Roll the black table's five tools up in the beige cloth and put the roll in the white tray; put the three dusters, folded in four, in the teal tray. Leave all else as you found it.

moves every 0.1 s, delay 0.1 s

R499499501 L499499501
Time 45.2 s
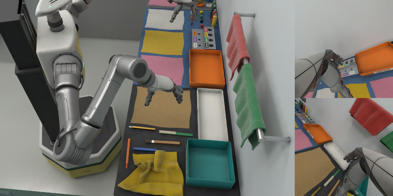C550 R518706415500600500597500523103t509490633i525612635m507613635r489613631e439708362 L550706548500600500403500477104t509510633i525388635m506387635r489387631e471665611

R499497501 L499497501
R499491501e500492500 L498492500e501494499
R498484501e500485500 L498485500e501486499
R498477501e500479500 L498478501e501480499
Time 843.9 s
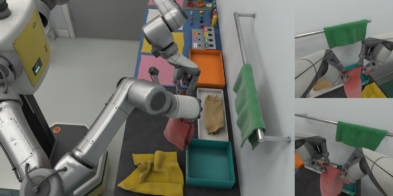C550 R534678380504590543600500491000t517539635i518556636m507549568r489547560e440670312 L535678397496591458400500509000t516462635i518444636m507451568r489453560e486623504

Rt503526490 Lt503479493
Rt503526490 Lt503479493
Rt503526490 Lt503479493
Rt503526490 Lt503479493
Rt503526490 Lt503479493
Rt503526490 Lt503479493
R499498500499500500500t503526490 L500499502500500499500t503479493
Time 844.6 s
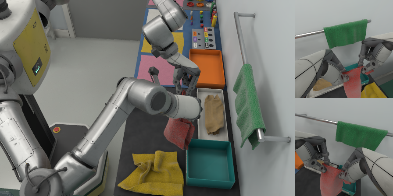C550 R534678380504590543600500491000t517539635i518556636m507549568r489547560e440670312 L535678397496591458400500509000t516462635i518444636m507451568r489453560e486623504

R500498499t503526490 Lt503479493
R501498498497500499500t503526490 L501499500499500497500t503479493
R502498496495500498500t503526490 L502499498497500494500t503479493
R503498494494500497500t503526490 L503500497497500492500t503479493
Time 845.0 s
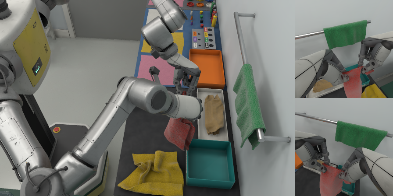C550 R535678379505592539600498491000t517539635i518556636m507549568r489547560e441669313 L536679396500590456401505509000t516462635i518444636m507451568r489453560e486622504

R504499494493500497500t503526490 L503500496497501492500t503479493
R504500493492500497500t503526490 L504500496496501491500t502479493
R505499493492501498500t503526490 L504500496496501491500t502479493
R505499494492501498500t503526490 L504500496496501491500t502479492
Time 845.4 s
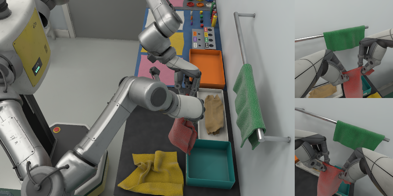C550 R537679376509595529599494490000t517539635i518556636m507549568r489547560e442668313 L539679392510587452402517510000t516462635i518444636m507451568r489453560e486622503

R505499494492500497500t503526490 L504500496496500490500t502479493i504521491
R504500493492500497500t503526490 L504500495496500490500t502479493
R504500492492500497500t503526490 L504500495497500491500t502479493
R504499493492501497500t503525490 L504500495497500491500t502479493
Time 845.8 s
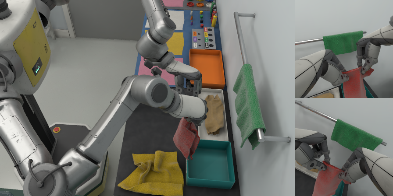C550 R540679373513597519599489491000t517539635i518556636m507549568r489547560e443667314 L541679389521582448405530509000t517461635i518443636m507451568r489453560e487624501

R505499493492501497500t503525490 L504501496496501491500t502480493
R504500494492500497500t503525490 L504501497496501491500t502480493
R504500494493500498500t503526491 L504501497497500492500t502480493e502510494
R502500495495500498500t503526491 L502500498498500494500t502480493
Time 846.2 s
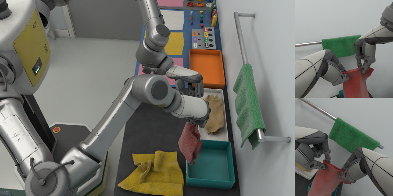C550 R542679370517598509598484491000t517539635i518556636m507549568r489547560e444666314 L544680386530577443410542509000t517461635i518443636m507451568r489453560e488628499

R501499497497500499500t503526491 L501499500499500496500t502480493
R500499498498500499500t503525490 L500499502t502480493
Rt503525490 L499499503499500499500t502480493
Rt503525490 Lt502480493
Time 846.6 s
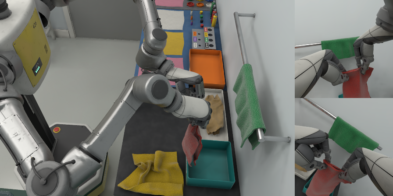C550 R543679369518598506598482491000t517540635i518556636m507549568r489547560e444666315 L544680385533575442411545508000t517461635i518443636m507451568r489453560e488629499

Rt503525490 Lt502480493
Rt503525490 L500499504t502480493
Rt503525490 Lt502480493
Rt503525491 Lt502480493
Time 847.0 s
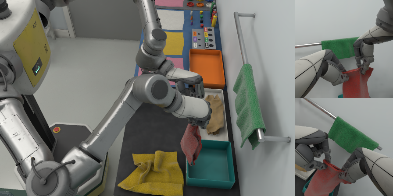C550 R543679369518598506598482491000t517539635i518556636m507549568r489547560e444666315 L544680385533575442411545508000t517461635i518443636m507451568r489453560e488629499

Rt503526491 Lt502480493
Rt503526491 Lt502480493
Rt503525490 Lt502480493
Rt503525490 L499499503t502480493
Rt503525490 Lt502480493
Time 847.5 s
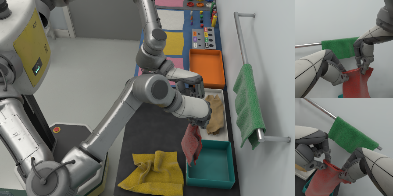C550 R543679369518598506598482491000t517540635i518556636m507549568r489547560e444666315 L544680385533575442411545508000t517461635i518443636m507451568r489453560e488629499

Rt503525490 Lt502480493
Rt503525490 Lt502480493
Rt503525490 Lt502480493
Rt503525491 Lt502480493
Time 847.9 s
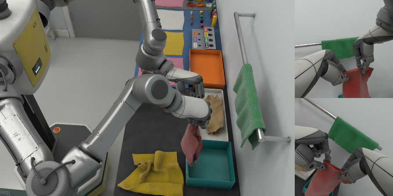C550 R543679369518598506598482491000t517539635i518556636m507549568r489547560e444666315 L544680385533575442411545508000t517461635i518443636m507451568r489453560e488629499

Rt503526491 Lt502480493
Rt503526491 Lt502480493
Rt503525490 Lt502480493
Rt503525490 Lt502480493
Rt503525490 Lt502480493
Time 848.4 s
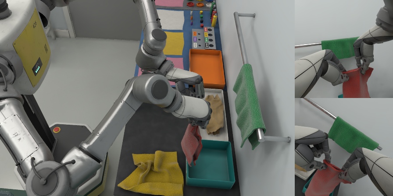C550 R543679369518598506598482491000t517540635i518556636m507549568r489547560e444666315 L544680385533575442411545508000t517461635i518443636m507451568r489453560e488629499

R500499500500500500500t503525490 L501499503t502480493
R501499499501501498500t503525490 L504499503500502502500t502480493
R503499498502502496500t503525490 L508499503500504504500t502480493
R505499498503503495500t503525491e499504500 L511499502499505505500t502480493
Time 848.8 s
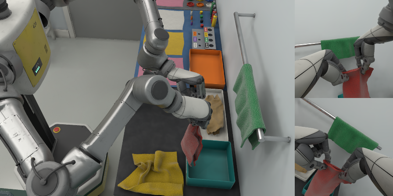C550 R544679369521597508597480489000t517539635i518556636m507549568r489547560e444667315 L546680385529576441410543511000t517461635i518443636m507451568r489453560e488629499

R507500497504504495500t503526491 L512499502499506506500t502480493
R508500497503504494500t503526491 L513500502499506507500t502480493
R508500497503504494500t503525490 L513500502499506507500t502480493
R507501497501505494500t503525490 L513500501500506507500t502480493
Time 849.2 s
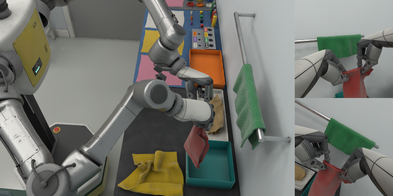C550 R548680368529595511595473482000t517540636i518556636m507549568r489547560e443670315 L551681384517577439408534518000t517461635i518443636m507451568r489453560e487628498

R507502498499505494500t503525490 L512500501502506506500t502480493
R506504499497505495500t503525490 L513499501502504505500t502480493e501509490
R506505500495506495500t503525490 L513500501503503505500t502480493e503521493
R506506500495506495500t503525490 L512502501504504505500t502479493e505531493
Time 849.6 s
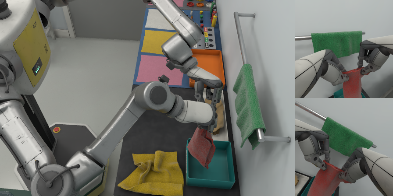C550 R551681367537593506591465476000t517539635i518556636m507549568r489547560e445674317 L556682383506581442406525525000t517461635i518443636m507451568r489453560e487629493

R505507500495506496500t503525491 L510505502503504505500t502479493e505534493
R504508500495505497500t503525491 L508507502502504504500t502479493e503531493
R502511500496504498500t503525491 L505510502502503503500t502479492
R500514500t503525491 L502513502501502502500t502479492
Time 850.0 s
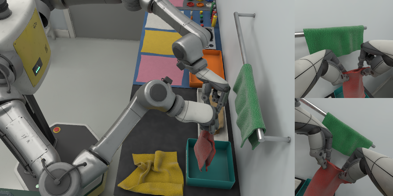C550 R554685367541591498587460471000t517539635i518556636m507549568r489547560e447678320 L559685383497584446406517531000t516461635i518444636m507451568r489453560e488640490

R499515500499502500500t503525490 L501514503501501501500t502479492
R499515500t503525490 L501514503t502479493
R499516500499501500500t503525490 L500515503500501501500t502479493
R499516500499501500500t503525491 L500514503500501501500t502479493
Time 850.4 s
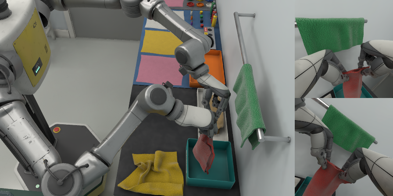C550 R554692367542591496586459470000t517539635i518556636m507549568r489547560e446682321 L560692382495584447407515533000t516461635i518444636m507451568r489453560e489645489

R499514500499502500500t503526491 L501513504501501500500t502479492
R499511500t503526491 L500510503501501500500t502479492
R499507500t503525490 L500506503t502479492
R499503499499500501500t503525490 Lt502479493
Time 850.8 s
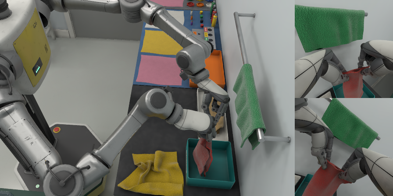C550 R554696367542591495586459468000t517540635i518556636m507549568r489547560e446685322 L560697382493585448407514534000t516462635i518444636m507451568r489453560e488649488

Rt503525490 L499499503t502479493
R498500500t503525490 Lt502479493
Rt503525491 Lt502479492
Rt503525491 Lt502479492
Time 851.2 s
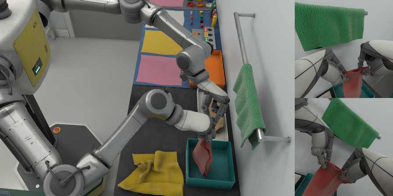C550 R554697367541591495586460468000t517539635i518556636m507549568r489547560e446685322 L560697382493585448407514534000t516462635i518444636m507451568r489453560e488650488

Rt503525491 Lt502479492
Rt503526490 Lt502479493
Rt503526490 Lt502479493
Rt503525490 Lt502479493
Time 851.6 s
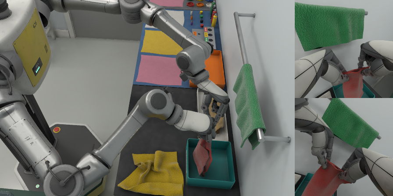C550 R554697367541591495586460468000t517539635i518556636m507549568r489547560e446685322 L560697382493585448407514534000t516462635i518444636m507451568r489453560e488650488

Rt503525490 Lt502479492
Rt503525491 Lt502479492
Rt503526491 Lt502479492
Rt503526491 Lt502479493
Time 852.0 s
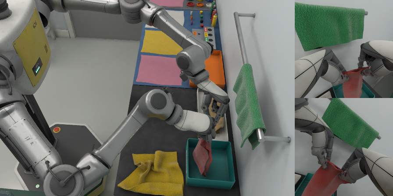C550 R554697367541591495586460468000t517539635i518556636m507549568r489547560e446685322 L560697382493585448407514534000t516462635i518444636m507451568r489453560e488650488

Rt503525490 Lt502479493
Rt503525490 Lt502479493
Rt503525490 Lt502479492
Rt503525490 Lt502479492
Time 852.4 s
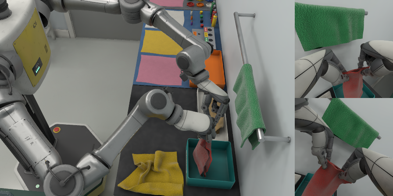C550 R554697367541591495586460468000t517540635i518556636m507549568r489547560e446685322 L560697382493585448407514534000t516462635i518444636m507451568r489453560e488650488

Rt503525490 Lt502479492
Rt503525491 Lt502479493
Rt503526491 Lt502479493
Rt503526491 Lt502479493
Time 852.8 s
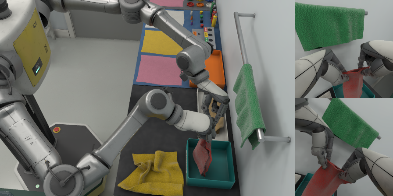C550 R554697367541591495586460468000t517539635i518556636m507549568r489547560e446685322 L560697382493585448407514534000t516462635i518444636m507451568r489453560e488650488

Rt503525490 Lt502479492
Rt503525490 Lt502479492
Rt503525490 Lt502479492
Rt503525490 Lt502479493
